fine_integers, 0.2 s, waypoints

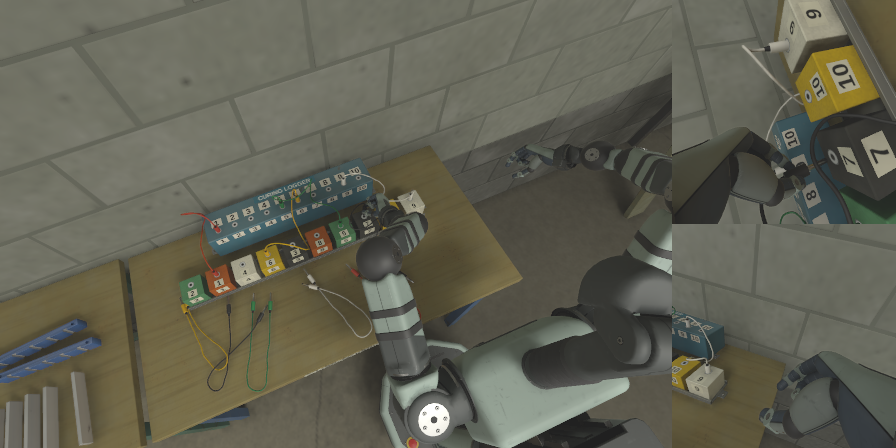R 506 -306 1074, 7 57 -82, 99 -14 -1, 15, tips 13 20 104, 12 59 106, 6 36 62, -8 34 55. L 628 87 933, 50 59 -63, -77 63 -1, 3, tips 14 -28 105, 13 -49 106, 6 -38 53, -9 -36 47. Base. Camera 116 325 1915, 45 -12 -89, -37 -93 -6
50554,-30648,107397,-20071,-17471,-6318,1534,1252,1977,10443,1245,5933,10550,562,3610,6177,-836,3395,5527,62849,8712,93297,-9931,20732,4507,287,1427,-2799,10476,1311,-4933,10593,578,-3759,5288,-907,-3597,4674,0,0,0

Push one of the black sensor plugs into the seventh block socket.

50566,-30640,107391,-20078,-17478,-6311,1512,1251,1917,10483,1242,5904,10550,559,3619,6197,-839,3423,5511,62938,8804,93101,-9967,21006,4586,0,1439,-3977,10061,1515,-3810,10164,576,-3764,5284,-910,-3600,4667,2,0,0
